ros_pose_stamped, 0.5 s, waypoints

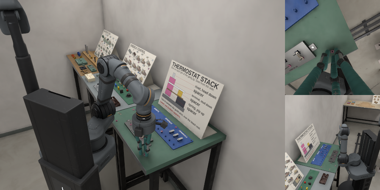R 120 -267 22, 0 0 -100, -36 -93 0, 19. Base. Camera -506 -616 713, 76 43 -48, 49 -87 -1
pose: {position: {x: 0.1196, y: -0.2667, z: 0.0219}, orientation: {x: 0.983, y: -0.182, z: 0.001, w: 0.001}}
gripper: {position: 0.0190}
base: {forward: 0.0000, left: 0.0000, turn_left: 0.000}

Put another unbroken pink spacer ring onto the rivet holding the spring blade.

pose: {position: {x: 0.1209, y: -0.2675, z: 0.0125}, orientation: {x: 0.983, y: -0.182, z: 0.001, w: 0.001}}
